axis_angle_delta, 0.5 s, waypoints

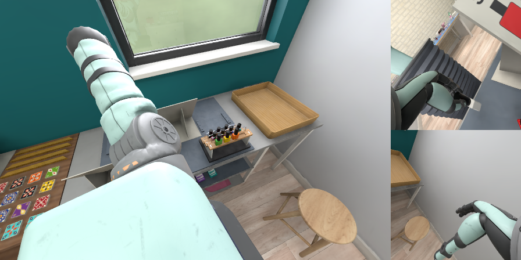R 494 -199 559, 0 0 -100, 100 0 0, 81, tips 13 -10 103, 18 89 104, 3 90 105. L -21 386 111, 1 -1 -100, 47 88 0, 12, tips 13 -26 105, 19 -51 106, 3 -50 105. Base. Head 60 48. Camera 63 70 673, 29 58 -76, 86 -50 -5

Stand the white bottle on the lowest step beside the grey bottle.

right position: 0.1 -0.1 -0.1; rotation: 0.51 0.86 0.01 0.1
left position: 11.3 1.6 4.6; rotation: 0.01 0.01 -1.00 31.1; gripper: 0.0; thumb: 0.1 -1.4 -0.4; index: -0.1 1.1 -0.4; middle: 0.0 0.4 -0.2
base: 0.0 0.0 0.0
head: -0.1 -0.1
